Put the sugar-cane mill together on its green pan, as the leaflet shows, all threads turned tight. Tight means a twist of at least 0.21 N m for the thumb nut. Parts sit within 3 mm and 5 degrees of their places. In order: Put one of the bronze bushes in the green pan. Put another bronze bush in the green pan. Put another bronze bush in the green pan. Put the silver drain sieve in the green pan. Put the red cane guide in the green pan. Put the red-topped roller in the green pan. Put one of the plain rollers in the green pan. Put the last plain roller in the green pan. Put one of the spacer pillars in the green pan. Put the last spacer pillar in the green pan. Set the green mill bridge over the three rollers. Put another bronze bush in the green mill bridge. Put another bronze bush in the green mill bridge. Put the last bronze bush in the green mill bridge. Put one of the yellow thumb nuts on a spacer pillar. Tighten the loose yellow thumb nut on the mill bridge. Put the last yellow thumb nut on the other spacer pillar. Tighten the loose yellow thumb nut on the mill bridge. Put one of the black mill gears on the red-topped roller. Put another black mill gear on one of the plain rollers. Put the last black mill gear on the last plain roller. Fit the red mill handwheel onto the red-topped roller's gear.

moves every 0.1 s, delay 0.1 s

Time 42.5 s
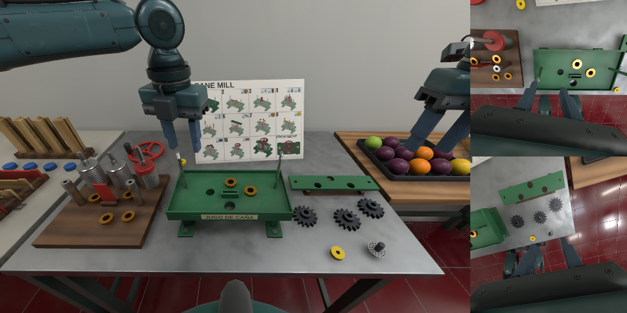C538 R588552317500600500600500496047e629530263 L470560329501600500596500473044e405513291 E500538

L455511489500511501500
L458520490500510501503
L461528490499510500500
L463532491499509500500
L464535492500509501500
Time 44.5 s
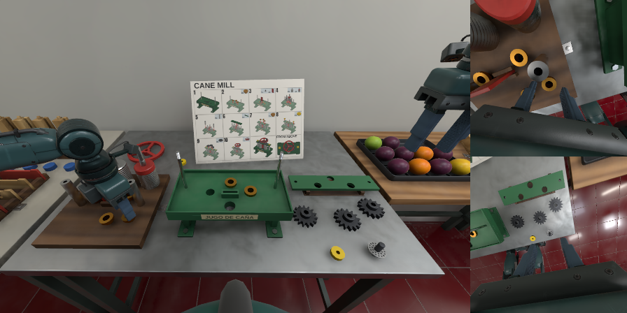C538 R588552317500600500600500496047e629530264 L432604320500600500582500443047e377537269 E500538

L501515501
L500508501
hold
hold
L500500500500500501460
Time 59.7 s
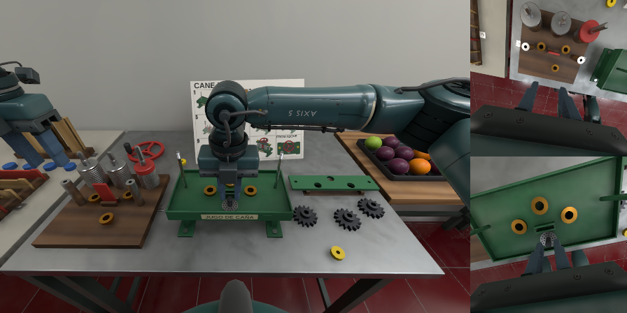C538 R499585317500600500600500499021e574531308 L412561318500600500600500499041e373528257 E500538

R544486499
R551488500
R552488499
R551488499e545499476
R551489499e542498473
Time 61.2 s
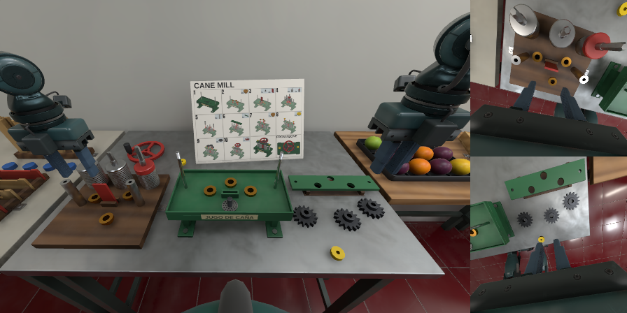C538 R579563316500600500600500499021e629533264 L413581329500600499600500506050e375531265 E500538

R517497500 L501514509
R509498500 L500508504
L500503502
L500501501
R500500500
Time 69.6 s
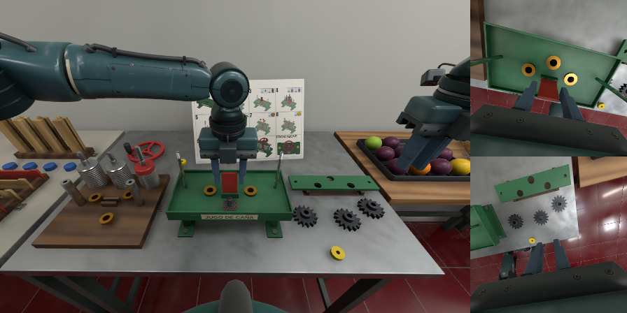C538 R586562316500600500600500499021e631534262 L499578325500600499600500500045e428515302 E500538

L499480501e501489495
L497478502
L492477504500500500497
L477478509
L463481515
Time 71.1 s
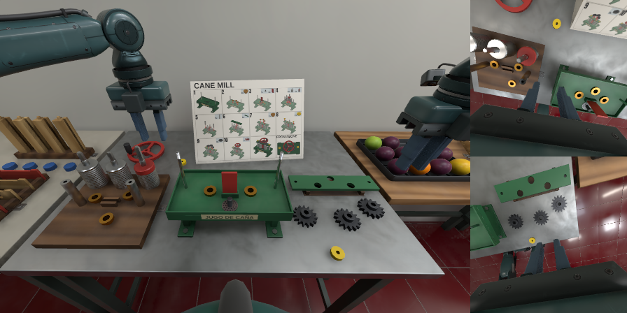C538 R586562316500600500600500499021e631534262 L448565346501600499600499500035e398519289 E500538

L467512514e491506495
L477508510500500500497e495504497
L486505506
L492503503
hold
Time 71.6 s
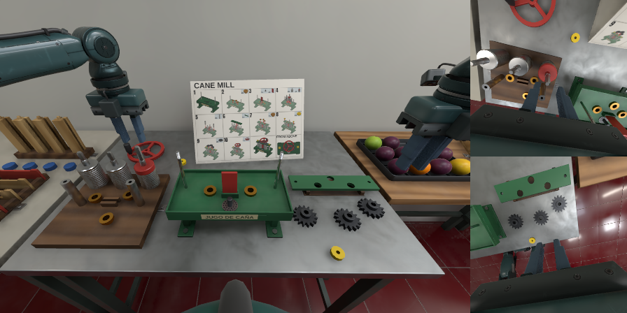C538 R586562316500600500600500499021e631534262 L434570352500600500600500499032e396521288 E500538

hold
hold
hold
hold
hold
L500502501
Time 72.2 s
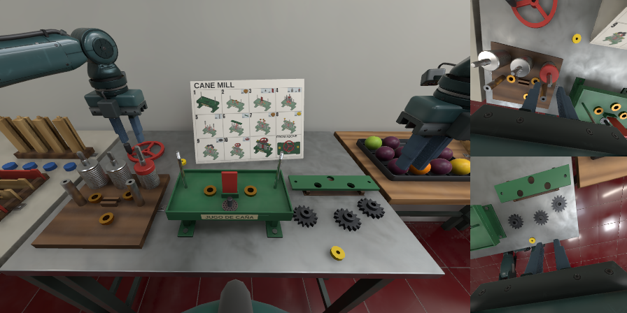C538 R586562316500600500600500499021e631534262 L434570352500600500600500500032e395521288 E500538

L500510500500501500500
L501519500500502500500
L501524500
L501523500500502500500
L500518499
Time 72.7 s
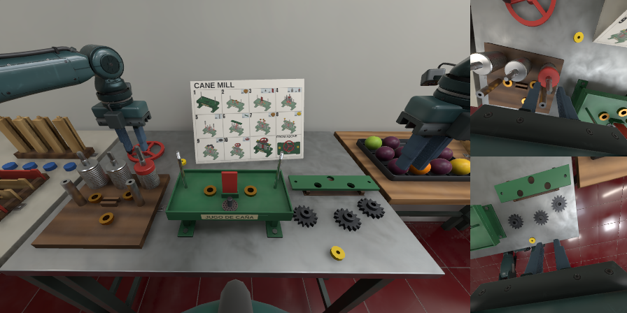C538 R586562316500600500600500499021e631534262 L434579353500600500600500497032e395525288 E500538

L500512500
L501507500
L501504500
hold
hold
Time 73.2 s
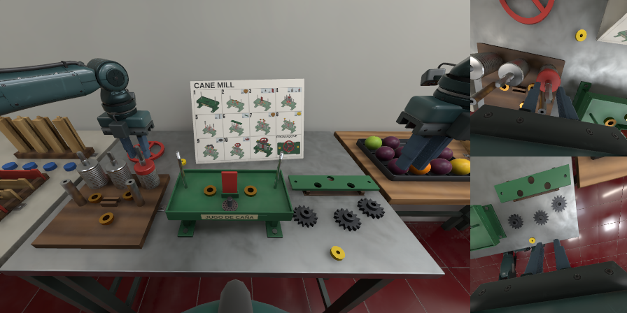C538 R586562316500600500600500499021e631534262 L435583352500600500600500496032e394527289 E500538

L499500500500501500468
hold
L500500500
hold
hold
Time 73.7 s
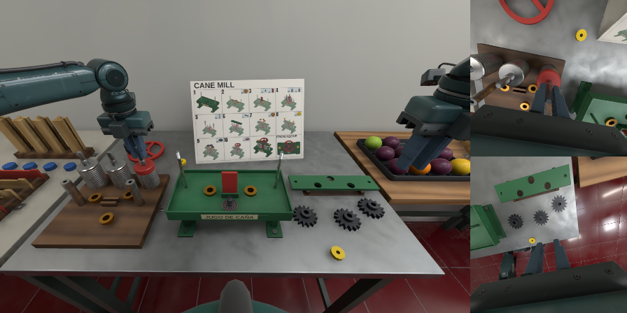C538 R586562316500600500600500499021e631534262 L434583352500600500600500496012e394527289 E500538

hold
hold
hold
L500491500
L501481500
L504472500e504486499
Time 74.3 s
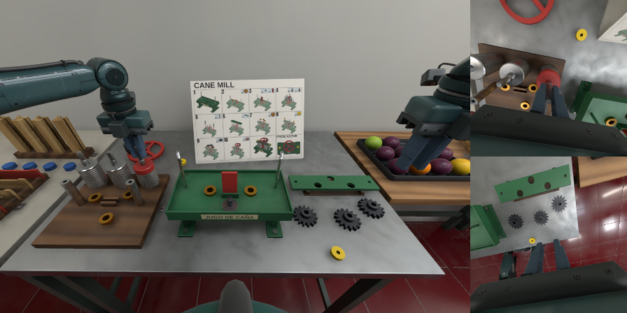C539 R586562316500600500600500499021e631534262 L434582352500600499600500496012e394527288 E500538

L509467498501500500500
L520465496
L533465494
L539465492500499500500
L540466492e521481506
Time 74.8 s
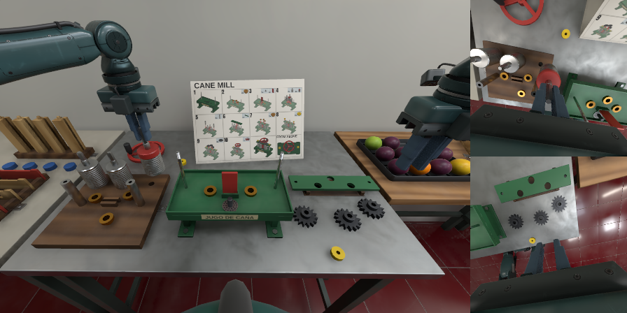C539 R586562316500600500600500499021e631534262 L447564350500600500600500496012e401518291 E500538

L541472492e523482507
L543480491e524486508
L546490490500499500500e525490509
L548495490e528492510
L550497490e530494510
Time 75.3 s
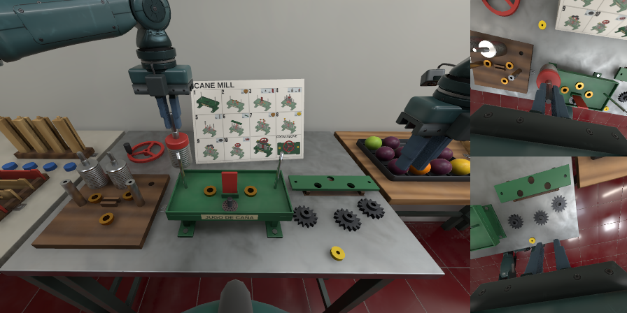C539 R586562316500600500600500499021e631534262 L471556345500600500600500498012e415511296 E500538

L550497490e533494510
L549498490500499500500e534495509
L546499490e533496507
L537500492e527497504
L525501495
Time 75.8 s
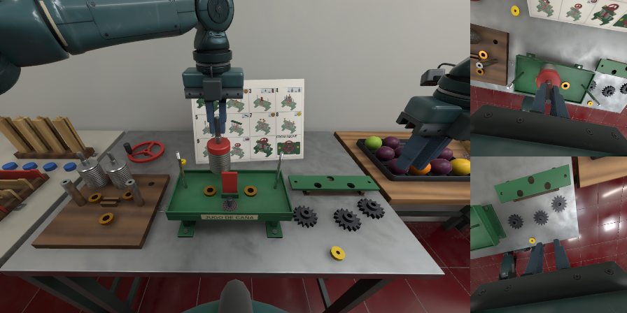C538 R586562316500600500600500499021e630534262 L496556340500600500600500498012e432509300 E500538

L511502498
L503503499
hold
hold
hold
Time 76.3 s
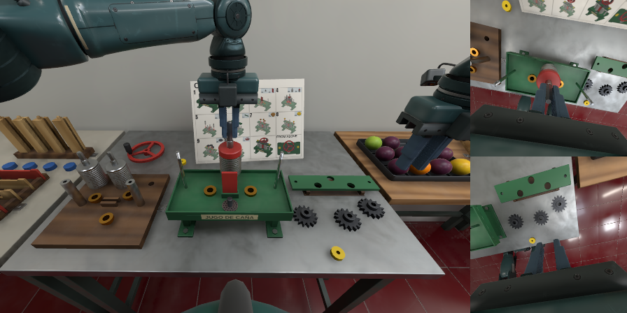C538 R586562316500600500600500499021e631534262 L499558339500600500600500498012e434510301 E500538

hold
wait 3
L500500494
L500501488
L500500489
L500498495
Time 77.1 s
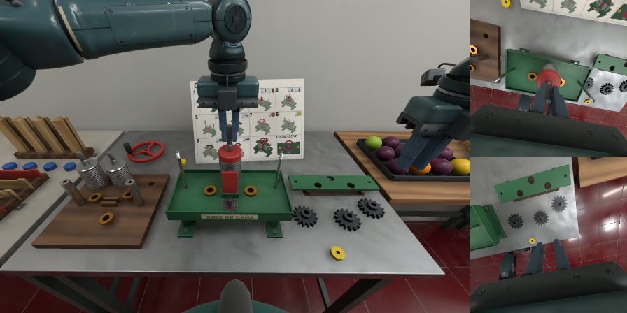C538 R586562316500600500600500499021e631534262 L499559336500600500600500498012e433509301 E500538

L500498498
hold
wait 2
L500499500
L501501500
L500503500
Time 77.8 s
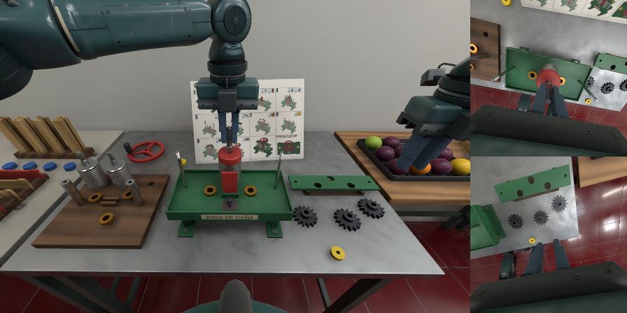C538 R586562316500600500600500499021e631534262 L499559336500600500600500498012e432509301 E500538

L500503499
L500503499
L500504500
L500504500
L500504500
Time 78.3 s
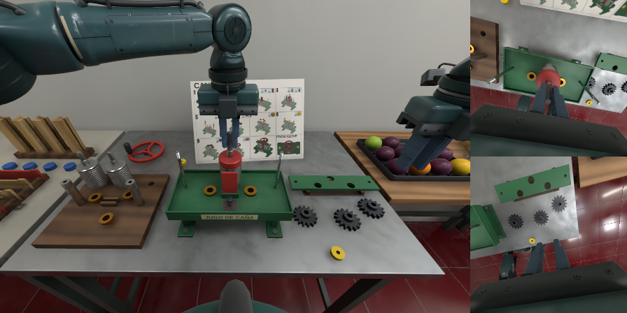C538 R586562316500600500600500499021e631534262 L499563336500600500600500498012e432511301 E500538

hold
hold
hold
L500502499500500500510
L500502499500500500509
hold
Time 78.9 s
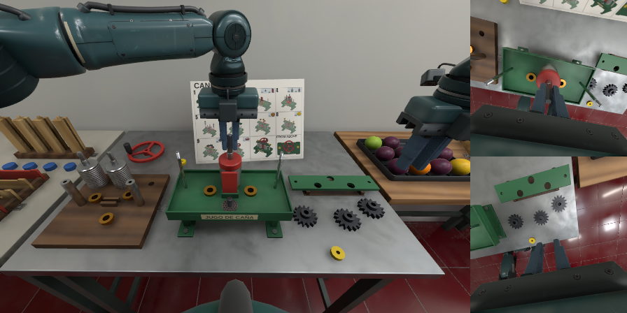C538 R586562316500600500600500499021e631534262 L499564336500600500600500498016e432512302 E500538

hold
hold
hold
L500490500
L500480500e502489495
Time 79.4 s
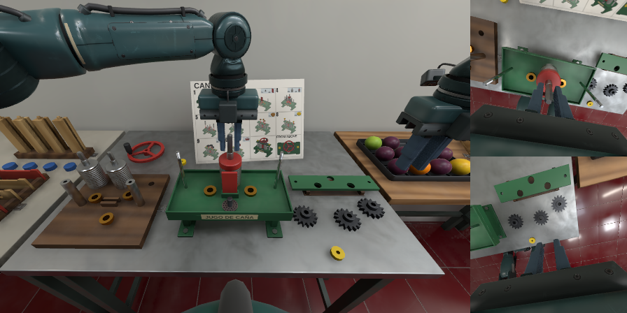C538 R586562316500600500600500499021e631534262 L499563336500600500600500499021e432511301 E500538

L500475500
L499476500
L495479501
L488482503500500500503
L471492506
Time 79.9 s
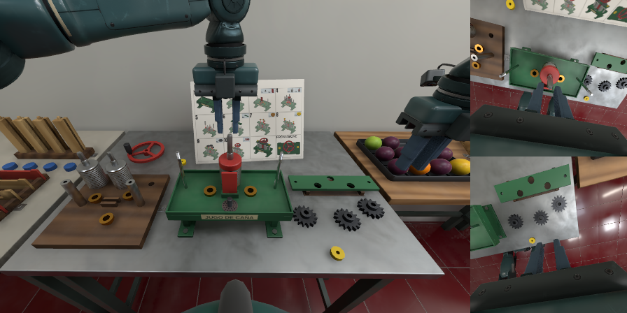C538 R586562316500600500600500499021e631534262 L497551336500600500600500498021e432507299 E500538

L456503509e465503492
L448512510
L448515509
L449517509
L449517510500499500504e466512488
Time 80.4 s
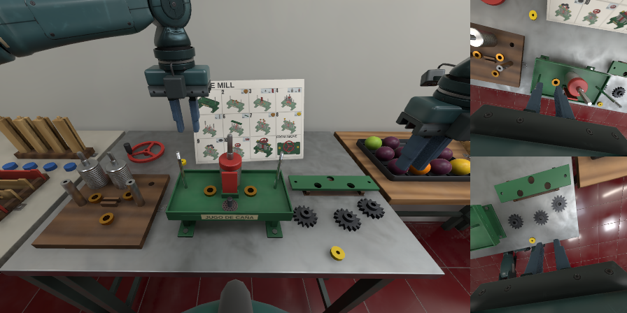C538 R586562316500600500600500499021e631534262 L473556340500600500600500498024e416510296 E500538

L450516510e469511487
L450516510e472512487
L449517509
L449517509500500501503
L449516510
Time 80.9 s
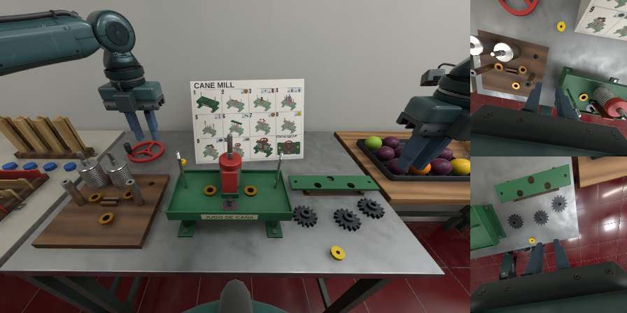C538 R586562316500600500600500499021e631534262 L443566346500600500600500499031e396519287 E500538

L450516510
L450516510e484510488
L452515509e487508489
L461512507e490507491
L473509505501500500503
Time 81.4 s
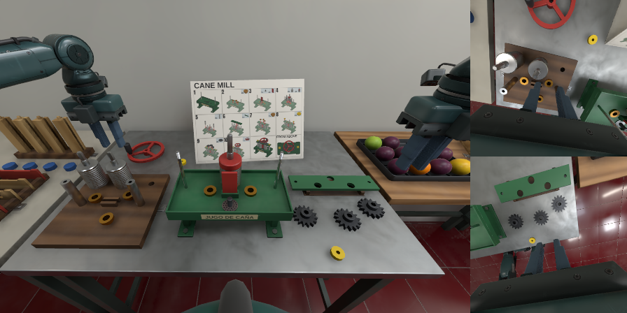C538 R586562316500600500600500499021e631534262 L419573351500600500600500499031e389524283 E500538

L484505503
L492503502
L497501501
L499500500500500500503
hold
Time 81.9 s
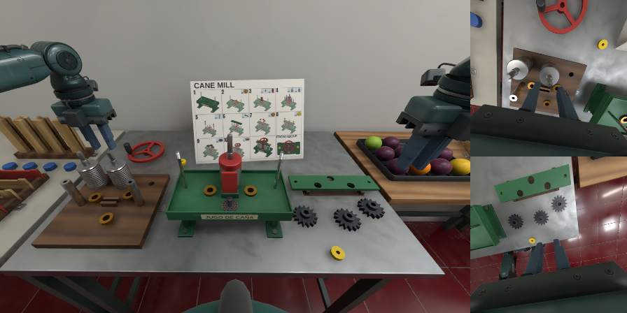C538 R586562316500600500600500499021e631534262 L413575352500600501600500499034e387526281 E500538

hold
hold
L501512501499498501500
L501523501499496501500
L501523501500496500500
L501515500500497499500
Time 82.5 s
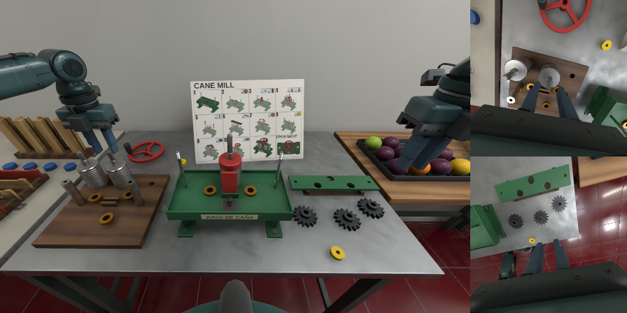C538 R586562316500600500600500499021e631534262 L413581352499600500600501503034e387528282 E500538

L501509500500498500500
L500505501
L500502500
hold
L500500500500500500466
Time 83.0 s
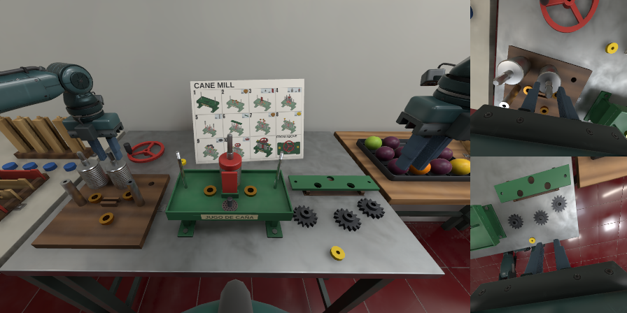C538 R586562316500600500600500499021e631534262 L413585353500600500600500505034e387530282 E500538

hold
hold
hold
hold
hold
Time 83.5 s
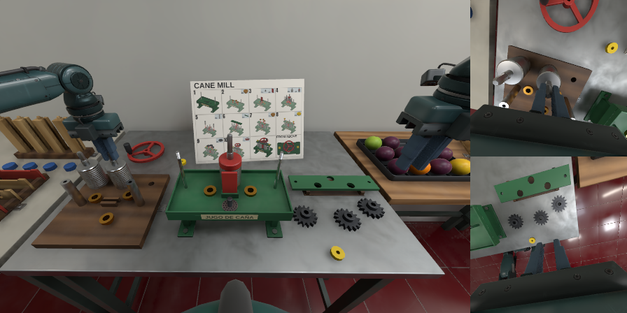C538 R586562316500600500600500499021e631534262 L413585353500600500600500505012e387530282 E500538

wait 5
L499500499
hold
hold
hold
L500491500
L501482500
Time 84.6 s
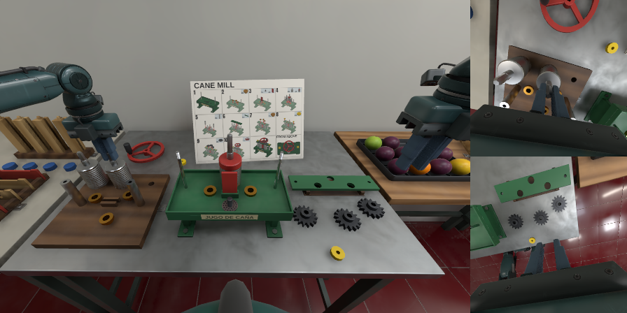C538 R586562316500600500600500499021e631534262 L413585352500600500600500505012e387530282 E500538

L504471500e503487499
L510464498e505484500
L524461494e507483501
L536461492501501500500e510482503
L542461490e513482506
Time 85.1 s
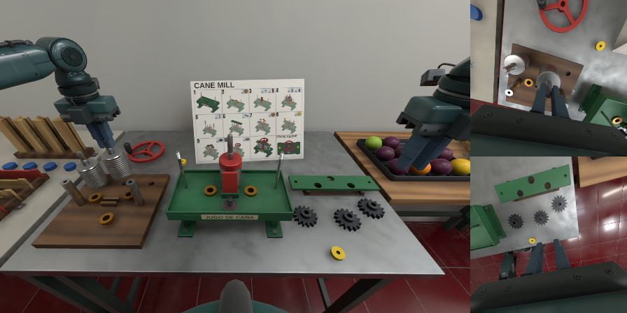C539 R586562316500600500600500499021e631534262 L420570351499600499600501505012e390522282 E500538

L541461490e515481506
L541461490500501499500e517480507
L541461490e520480508
L541462490e522480507
L541462490e525479507
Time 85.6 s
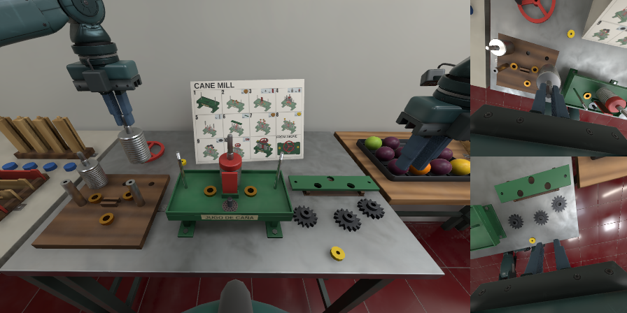C538 R586562316500600500600500499021e631534262 L442550345500600500600500504012e400511287 E500538

L542463490500501500500e527479507
L542465489e529480506
L545469489501501500500e531481505
L547472489501501500500e533483505
L549475488e535484505
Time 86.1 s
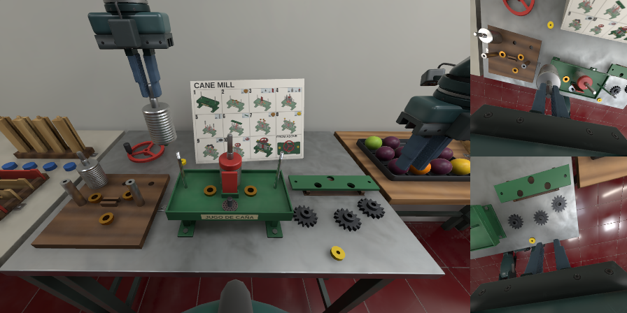C539 R586562316500600500600500499021e631534262 L463534340500600500600500503012e413503289 E500538

L549477487500501500500e537485504
L550479487e540486502
L550482488500501500500e542488500
L551488487e542492500
L551497487500501500500e539497500
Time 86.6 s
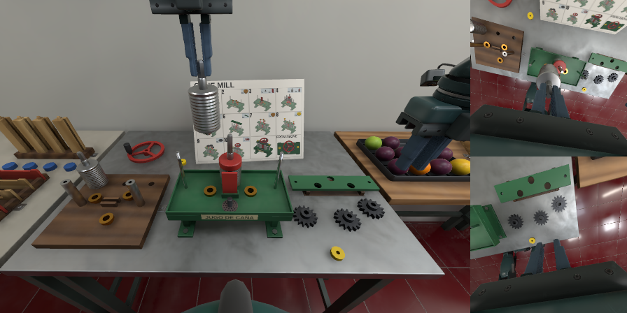C538 R586562316500600500600500499021e631534262 L490523333500600500600500501012e434495292 E500538

L546512488e531502502
L538527491e520507505
L527540494e508512508
L517547496e500515511
L508551497e494517512
